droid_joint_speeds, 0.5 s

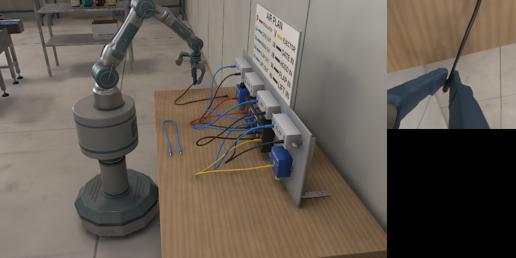R joints -25 31 103 2 45 -42, 522 239 824, 1 3 -100, -91 41 0, 10. Torso joints 50. Base. Camera 487 -1783 1663, 1 87 -50, 100 -1 -1

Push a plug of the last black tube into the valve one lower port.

[0.01, -0.39, 0.08, -0.03, 0.29, 0.29, 1.00, 0.000, 0.000, 0.000, 0.000]
